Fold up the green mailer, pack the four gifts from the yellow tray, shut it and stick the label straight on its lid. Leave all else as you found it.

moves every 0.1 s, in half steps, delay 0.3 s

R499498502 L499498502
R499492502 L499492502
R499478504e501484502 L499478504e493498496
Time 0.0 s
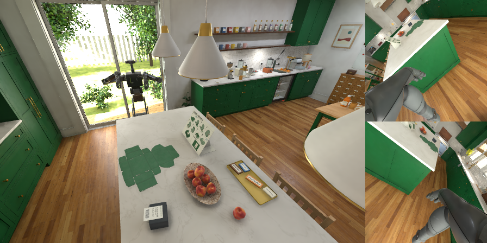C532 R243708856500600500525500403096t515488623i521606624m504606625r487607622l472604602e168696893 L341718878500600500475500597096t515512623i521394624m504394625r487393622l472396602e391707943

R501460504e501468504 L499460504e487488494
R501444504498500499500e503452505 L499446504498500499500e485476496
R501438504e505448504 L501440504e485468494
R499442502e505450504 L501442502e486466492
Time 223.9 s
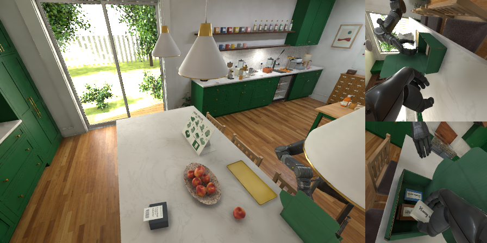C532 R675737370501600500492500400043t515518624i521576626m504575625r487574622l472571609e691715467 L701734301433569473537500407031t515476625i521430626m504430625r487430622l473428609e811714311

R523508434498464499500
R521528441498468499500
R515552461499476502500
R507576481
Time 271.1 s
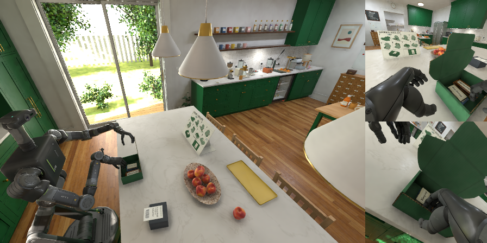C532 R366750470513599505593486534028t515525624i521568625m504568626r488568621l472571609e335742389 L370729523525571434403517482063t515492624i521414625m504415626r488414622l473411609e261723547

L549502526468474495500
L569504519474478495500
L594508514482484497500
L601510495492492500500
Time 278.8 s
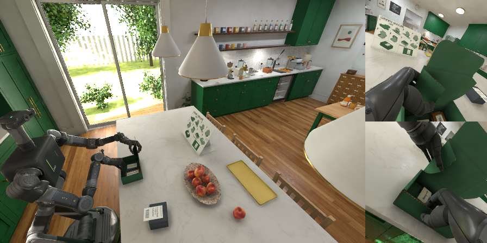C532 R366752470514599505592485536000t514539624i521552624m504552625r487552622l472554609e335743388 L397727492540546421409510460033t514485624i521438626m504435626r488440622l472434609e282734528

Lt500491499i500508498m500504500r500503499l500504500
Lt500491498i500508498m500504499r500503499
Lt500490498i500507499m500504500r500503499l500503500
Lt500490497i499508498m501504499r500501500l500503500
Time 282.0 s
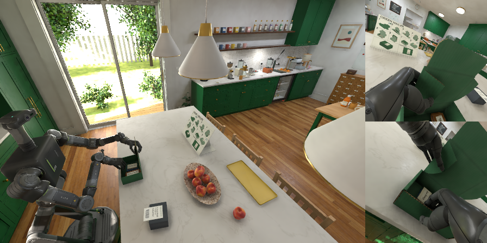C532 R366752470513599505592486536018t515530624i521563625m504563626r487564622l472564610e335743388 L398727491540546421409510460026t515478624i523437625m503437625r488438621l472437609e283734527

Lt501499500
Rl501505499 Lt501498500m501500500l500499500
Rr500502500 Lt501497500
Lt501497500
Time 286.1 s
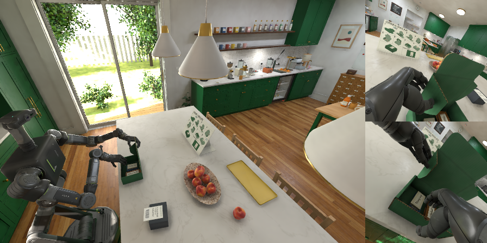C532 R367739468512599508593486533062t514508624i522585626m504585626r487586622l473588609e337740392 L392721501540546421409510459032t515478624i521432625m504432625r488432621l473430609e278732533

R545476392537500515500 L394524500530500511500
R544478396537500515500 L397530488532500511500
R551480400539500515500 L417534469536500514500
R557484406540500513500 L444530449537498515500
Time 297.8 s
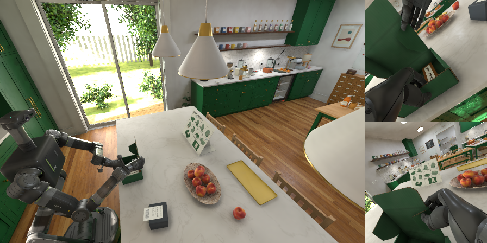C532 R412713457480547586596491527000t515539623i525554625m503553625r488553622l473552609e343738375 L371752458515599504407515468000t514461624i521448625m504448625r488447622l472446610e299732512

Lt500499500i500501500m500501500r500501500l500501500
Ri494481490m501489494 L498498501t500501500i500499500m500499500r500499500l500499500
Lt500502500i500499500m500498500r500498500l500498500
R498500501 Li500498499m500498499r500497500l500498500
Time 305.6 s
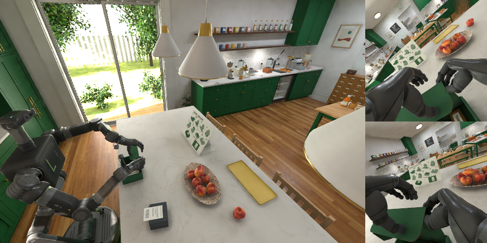C532 R412713458479546586596493528000t514539623i522553625m506553624r487553621l473552609e343737376 L407705465515599504407515466065t515496624i521416626m504416625r488415622l473420610e322670512

R475512493502500486500 L466520501t499488499i500507499m500504499l500501500
R475512493502500486500 L468520503t499482498i499511499m500507499e491502518
R475514493504500487500t497531484m499486492 L468522503t499480498i499510499m500506499
R473514492504500487500 L470522504t498498500i500496500m500498500
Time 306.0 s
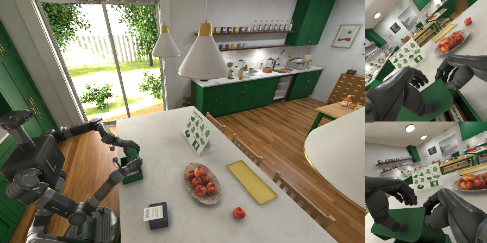C532 R408714456484545588594481527000t514539623i522553625m506553624r487554621l473552609e337742373 L400708464515599504407515466053t517489624i521421626m504421625r488422622l472421609e320671516

R473514492504502487500 L470526502t498502501i500494501m500496501
R474514495502502486500 L475526501t497505501i500493501
R476516495504502487500 L477526500i500497500
R476516495504500487500 L480526498t497502500i500500499
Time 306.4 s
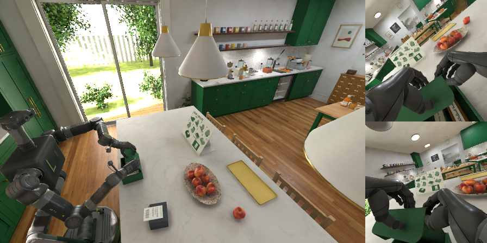C532 R403715454488543590592470526000t513539623i522553625m506554624r487554621l473552609e332746370 L394711463515599504407515467036t517479624i521428625m504427625r488423622l473421609e319672519

R476516495504500487500 L482528499
R476516495502500486500 L484528500i500501500
R476518495504500487500t500532484i498485493r502491496 L484528500t497500500
R482514497503500488500 L487522501
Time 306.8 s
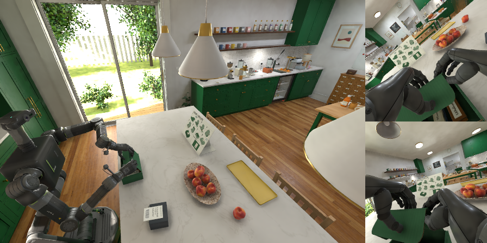C532 R399717453493540591588460524000t512538623i522552624m506554624r487555622l473552609e325750367 L389715462515599504407515466046t516484625i521422625m504423625r488423622l473421609e318674520

R489510501 L493514502
Rt502532483i500484492r501492496 Lt497498499
Lt497497499
Rt503532484i500485493 Lt497496499
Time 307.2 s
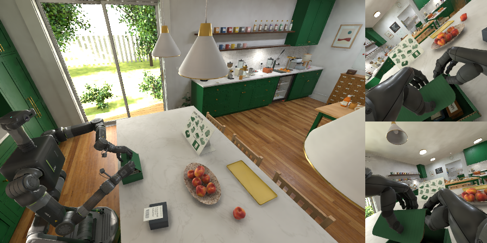C532 R395719451497538592584451523000t511538623i519552624m506554624r488556622l473552609e320752364 L386719461515599504407515466047t516486625i521423625m504423625r488423622l473421609e318676521

R499498502500500500500i498487493
Lt498495500
hold
Rt503532483i496487494m499486491 Lt498495500
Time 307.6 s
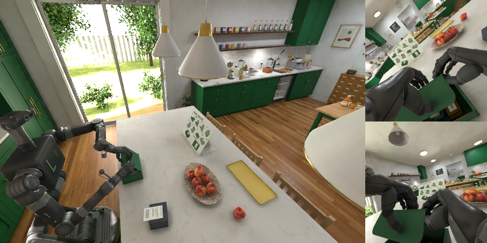C532 R394719451497538592583450523000t511538623i523551624m506554624r488556621l473552609e319752364 L386719461515599504407515466047t515486624i521423625m504423625r488423622l473421609e318677521

R498498501500500500500 Lt498495500
Lt498494500
Rt505532484i500485493
hold
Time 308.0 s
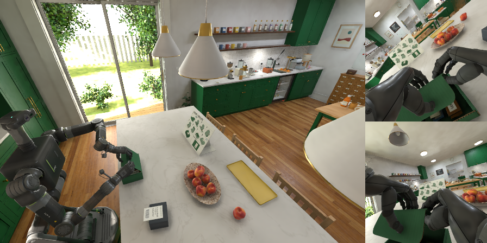C532 R394719451497538593583450523000t511538623i523552624m506553624r488556621l473552609e319752364 L386719461515599504407515466046t515485624i521423625m504423625r488423622l473421609e318677521

Rt505531485r501493497
Rt502516494i499493497m498493496r500497499
Rt499500500i499500500m499500500r499500500 Lt498494499
Rt499499500i499501500m500501500r500501500l500501500
Rt500499500i499502500m501502500r500502500l500502500 Lt498493499
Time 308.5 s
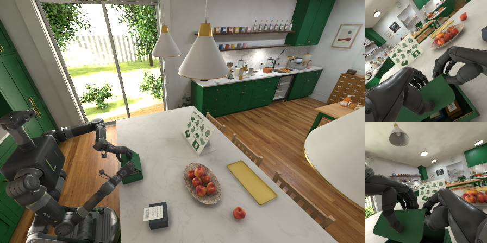C532 R394719451496537593583449524000t512538623i521552624m508553624r488556621l473552609e319752364 L386719461515599504407515466046t515484625i521423625m504423626r488423622l473421609e318677521

Rt500499500i499502500m501502500r501502500l500503500 Lt499493499
Rt500497500i499503500m501503500r500503500l500504500 Lm500501499
Rt502491500i500511501m500510501r500509500l500512500
Rt504484500i500515501m500514501r500509500l499519500 Lt500494500
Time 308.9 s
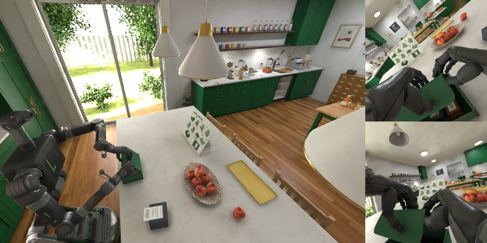C532 R394719451496537593583450524005t511535624i520554624m508556624r488558622l473553609e319752364 L386720461515599504407515466046t514484624i521423625m504423626r488423622l473421609e318677521

Rt506477500i501519501m498517501r500513500l499521500 L501502504
Rt507472499i501519500m499518500r500515500l500518500 Lt501494500m500502500
Rt508469497i501521500m499518500r500520500l500520499
Rt507469496i500520500m498520500r500522500l500519497 Lt504493499m500501500
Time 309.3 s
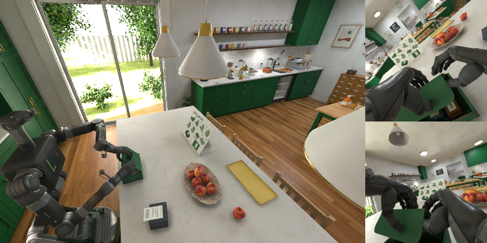C532 R395719451497538593583450523027t511525623i520565625m508567625r488566622l472568609e319752364 L386720461515599504407515466046t513483624i521423625m504423625r488423622l473421609e318677521

Rt504470494i500519500m497520500r500521500l500517495 Lm500501500
Rt503473493i500517499m498519500r500517500l500513494 Lt505491499
Rt506480493 Lt506490500m500500501
Rt512488495i500506499r500507499 Lt504493500i500502500m500501500r500505500l500505500
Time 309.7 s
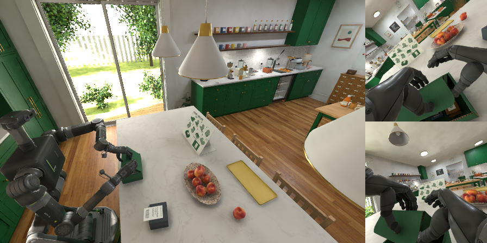C532 R395719451497538593583449524084t514493622i521591626m506591625r488591622l472594608e319752364 L386720461514599504407515467047t511486624i521423625m504423625r488423622l473421609e318677521

Rt511493497 Lt503492500i500504500m500502500r500506500
Rt509499499 Lm500503499r500503499
Rt504502501 L499504502500500500500
Rt500505502 Lt502495500i500501500m500501500l500501500
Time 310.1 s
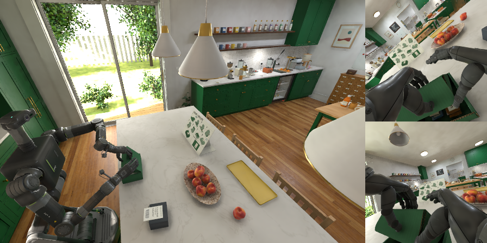C532 R394719451496538593583449524096t518474617i521605624m504606625r488605622l472604603e319752364 L386719461515599504407515467046t512484624i521424625m504423626r488424622l473424609e318677521

R501498488498502501500t494512506 Lt502497500r500499500
R507498469t493513506 Lt501498500i500499500
R510496451t492513505 Lt501499500m500499500
R510490443t492511503 Lt502500500
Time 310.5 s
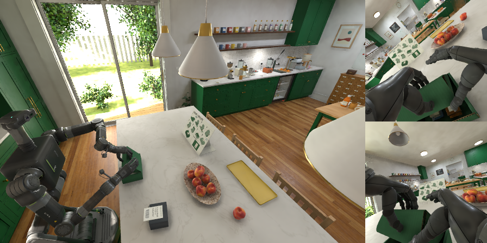C532 R394719451497538593583450523096t523476618i521604625m504606625r488606621l472604602e319752364 L386720462515599504407515467044t513484624i521425625m504424625r488425621l473426609e318677521

R504484441500500500500t494508502
R498478441t499500500 L500500500
R499484446495498505500t501497499 Lt502500500
R508496450487496509500t502496499
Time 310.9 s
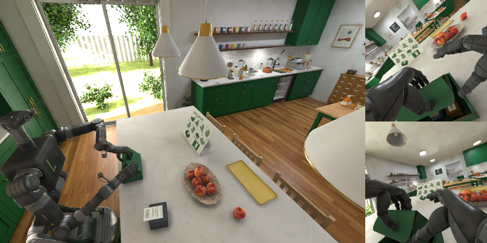C532 R396719444497538592584451523096t516489623i521604625m504606625r488606621l472604602e319751358 L386720462515599504407515467045t513484624i521424626m504423625r488424621l473426609e318677521

R520518466477494516500
R529536485472492519500t500499500
R532548503469492522500
R535552510469492522500
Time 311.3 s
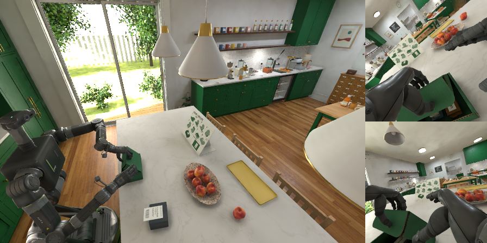C532 R397717432494543590585455527096t515488623i521604625m504606625r488606621l472604602e320748350 L386720461514599504407515467046t514484624i521424626m504423625r488424621l473426609e318677521

R534550512469492522500 Lt502498500
R535550510469492522500 Li500499500r500498500l500494500
R535552510469492522500
R533552509469492521500 Lt502497500r500499500
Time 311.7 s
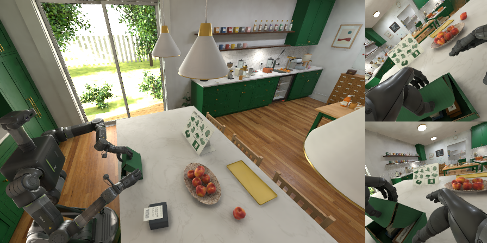C532 R403727431482558579589475539096t515488623i521604625m504606625r488606621l472604602e330742347 L386720461514599504407515467046t514485624i521424626m504423625r488424621l473426609e318677521

R523546515475492516500
R508536523485490508500 Lt503496500
R494528528496490501500
R489524530501490498500
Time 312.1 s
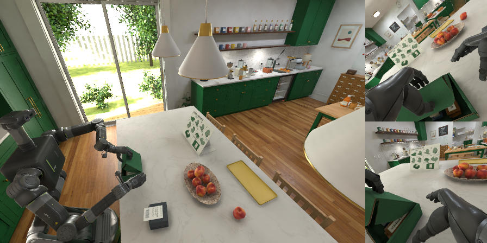C532 R410738432468569565588497547096t515488623i521604625m504606625r488606621l472604602e340735351 L386720461514599504407515467047t514485624i521423626m504423625r488423621l473421609e318677521

R489524530501492498500 Lt503496500
R491524531500492500500
R490524528500492500500 Lt504497500
R489520526500492500500 Lm500501500
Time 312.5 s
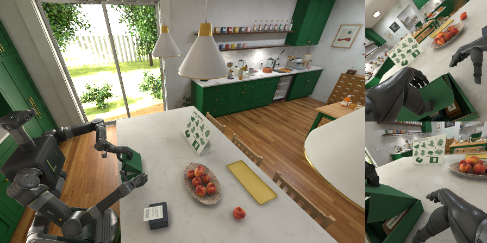C532 R409744437462570560585500553096t515488623i521604625m504606625r488606621l472604602e343734355 L386720461514599504407515467045t514484624i521423626m504423625r488423621l473421609e318677521

R488516521
R487512515
R487508511
R487506509500498500500 Lm500501500
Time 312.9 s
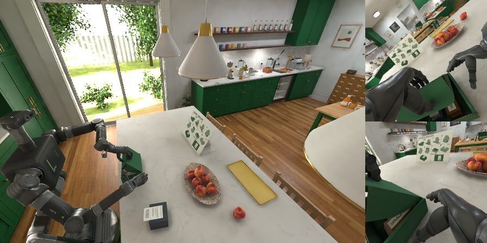C532 R407749442459570558582500557096t515488623i521604625m504606625r488606621l472604602e343735359 L386720462514599504407515467045t515483624i521423626m504423625r488423621l473421609e318677521

R487504511
R485504510
R485502508
Lt504496500
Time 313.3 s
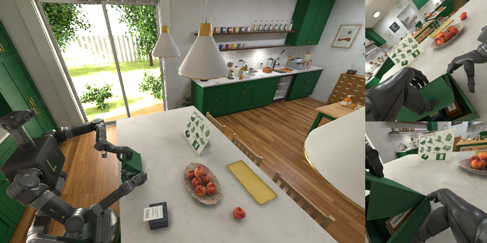C532 R405751444458570558581501558096t515488623i521604625m504606625r488606621l472604602e343736361 L386720462514599504407515467045t515483624i521423626m504423625r488423621l473421609e318677521

Lm500501500
Ri502499501
hold
Ri502498501 L498500501501502498500t501499500i500503500r500503500l500502500
R495500503 L494506500501508496500t500494500m500502500r500506500l500506500
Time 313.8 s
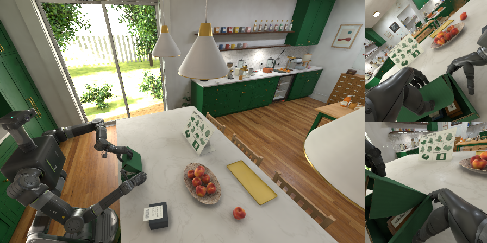C532 R404751445459570558582500558096t515488623i520607624m504606625r488606621l472604602e342737361 L386720461514599504407515467045t515483624i521423626m504423625r488423621l473421609e318677521

Ri501497501 L487512501503514490500t500492499i500504499
L481520501506510479500t500491499m500502499r500501500l500504500
Ri501496501 L477528500509504467500
L478532498511500460500i500503500
L480530498511500460500m500502500
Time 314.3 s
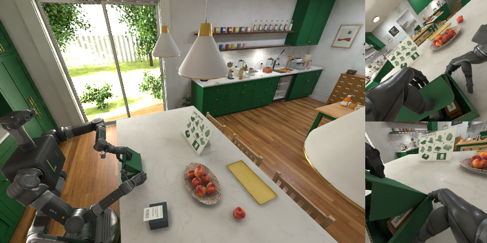C532 R404751445459570558582500558096t515488623i521607624m504606625r488606621l472604602e342737361 L385721461519598505406519472043t516482625i521425625m504424625r487427622l473426609e317677523

L484528498510500463500t498495499r500501500e501528496
Ri500499501 L488524499509500469500
L492520500506500477500
L493514502504500485500
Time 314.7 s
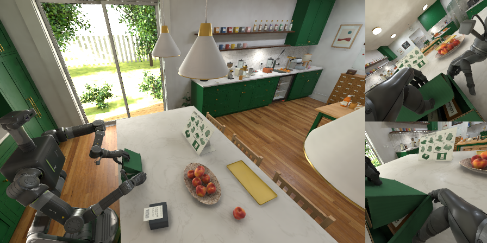C532 R404751445459570558582500558096t515488623i522605624m504606625r488606621l472604602e342737361 L382726461542590511413544475039t516479624i521425625m504425625r488426621l473427609e315683524

Ri500496501
Ri500495501 L499504504
hold
hold
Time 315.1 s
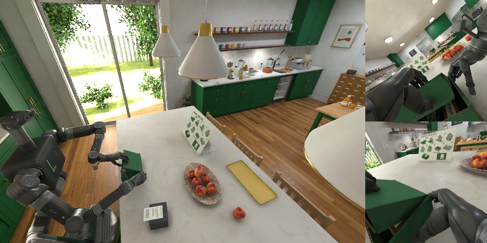C532 R404751445459570558582500558096t515488623i521608624m504606625r488606621l472604602e342737361 L381729460554583514420556477039t516480624i521426625m504425625r488427621l473427609e316687523

Ri500496501
Ri500494502 L499504502503500497500
Ri500492503 L495508503504500493500t498495500
Ri500491503 L493514502504500487500
L493518502504500485500
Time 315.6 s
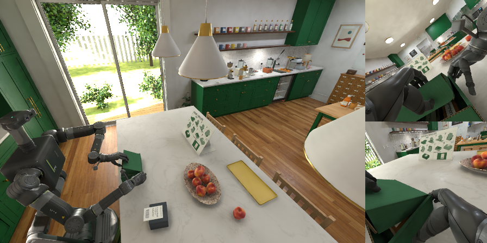C532 R404751445458570558581501558096t515488623i521605624m504606625r488606621l472604602e342737361 L380729460554583514420556477039t516480624i521426625m504425625r488426621l473427609e316688523

Ri501492502 L492520500505500483500
L494518500505500483500
Ri501492502 L494518500505500483500
L494518500504500485500t500494499
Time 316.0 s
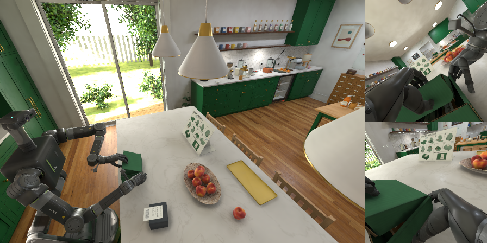C532 R404751446459570558582500558096t515488623i520602625m504606625r488606621l472604602e342737361 L379732460560578516425562479039t514480624i521426625m504425625r488426621l473427609e316690523

L496518501504500487500t501495499
Ri500492502 L498514501504500487500
L498514501504500487500e496528493
L498512499503500488500e493532496
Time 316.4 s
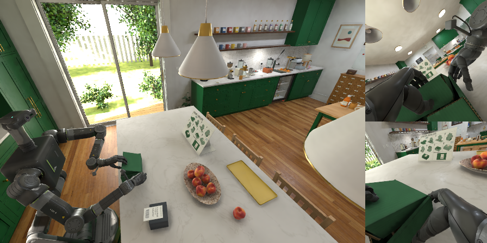C532 R404751446459570558582500558096t515488623i521601625m504606625r488606621l472604602e342737361 L378735460568571518431570480039t514480624i521426625m504425625r488426621l473427609e316694521

Ri501491502 Le494522498
Lt502495500
hold
L501500502
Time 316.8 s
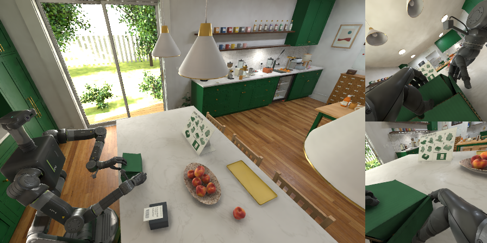C532 R404751446459570558582500558096t515488623i521601626m504606625r488606621l472604602e342737361 L377737459573566519436575482039t514480624i521426625m504425625r488426621l473427609e315699520

Lt502494499
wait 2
L500498506499502510500t501497500i500501500m500500501
L498496508496506522500t500500501i500501500m500501500
L494494507494506528500t500501500i500499500m500499500r500499500l500499500
L493494504492502529500t500501500i500498500m500498500r500498500l500498500
